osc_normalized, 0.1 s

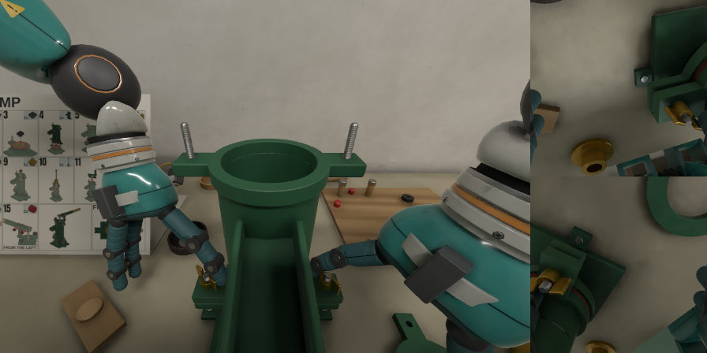R 284 -97 81, -2 31 -95, -87 -47 -14, 126, tips 0 -75 146, 12 74 147, -12 74 147. L 351 127 73, -29 -20 -94, -17 -95 25, 126, tips 0 78 144, 12 -74 147, -12 -74 147. Base. Head 0 30. Camera 198 0 310, 87 0 -50, 0 -100 0

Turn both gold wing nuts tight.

[0.000, 0.000, 0.000, 0.000, 0.000, 0.000, -1.00, 0.000, 0.000, 0.000, 0.000, 0.000, 0.000, 0.000, 0.000, 0.000, 0.000, 0.000, 0.000, 0.000, 0.000, 0.000, -1.00, 0.000, 0.000, 0.000, 0.000, 0.000, 0.000, 0.000, 0.000, 0.000, 0.000, 0.000, 0.000, 0.000, 0.000]
